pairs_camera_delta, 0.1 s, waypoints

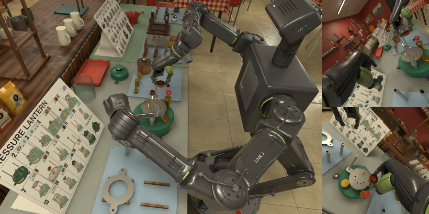R 0 -104 915, -4 72 70, -100 -2 -4, 17, tips 15 25 124, 15 69 125, 6 44 64, -10 42 58, -22 41 52. L -135 22 766, -16 39 91, 26 90 -34, 24, tips 15 -20 124, 15 -74 125, 7 -44 74, -10 -40 66, -22 -39 60. Base. Camera 808, 5 -71 -71

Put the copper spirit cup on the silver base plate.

R: position x=-35 y=+37 z=+18 rotation rx=+0.6 ry=-2.5 rz=-1.0 grip=-15 thumb thumb_x=+0 thumb_y=+7 thumb_z=-1 index index_x=+2 index_y=-7 index_z=-1 middle middle_x=+0 middle_y=+0 middle_z=+0 ring ring_x=+0 ring_y=+0 ring_z=+0 little little_x=+1 little_y=-1 little_z=+1 | L: position x=+0 y=-1 z=+0 rotation rx=-0.2 ry=-0.5 rz=-0.6 grip=+1 thumb thumb_x=+0 thumb_y=+0 thumb_z=+0 index index_x=+0 index_y=-1 index_z=+0 middle middle_x=+0 middle_y=+0 middle_z=+0 ring ring_x=+0 ring_y=+0 ring_z=+0 little little_x=+1 little_y=+0 little_z=+0 | base forward=+0 left=+0 turn_left=+0.0
